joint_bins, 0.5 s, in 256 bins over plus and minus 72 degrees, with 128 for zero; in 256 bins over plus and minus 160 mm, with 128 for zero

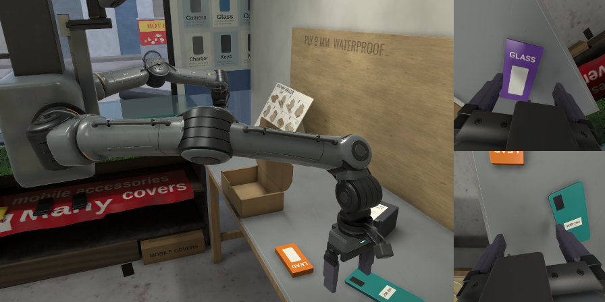R joints 102 39 -135 43 -69 33 -3, 592 -537 86, 0 0 -100, 99 15 0, 94. L joints 100 29 -137 38 -68 38 -37, 635 467 87, 0 0 -100, -64 77 0, 94. Torso joints 390. Base. Camera 153 -1023 637, 30 88 -37, 94 -34 -3

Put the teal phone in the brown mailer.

128 128 129 128 128 128 129 255 128 127 126 125 128 130 127 255 128 121 30 147
